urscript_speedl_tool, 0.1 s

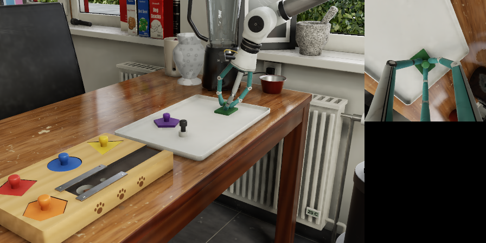R 144 404 1219, -28 94 22, 17 -18 97, 18, tips 0 -15 199, 13 8 200, -13 8 199. Base. Camera 430, 0 35 94, 100 0 0

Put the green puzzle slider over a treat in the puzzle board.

speedl(in_tool([0.000, 0.000, 0.000, 0.00, 0.00, 0.00]), a=5)
rq_move(251)
set_thumb([0.000, 0.013, -0.009])
set_index([-0.028, -0.019, -0.019])
set_middle([0.020, -0.017, -0.013])
set_base([0.000, 0.000, 0.00])
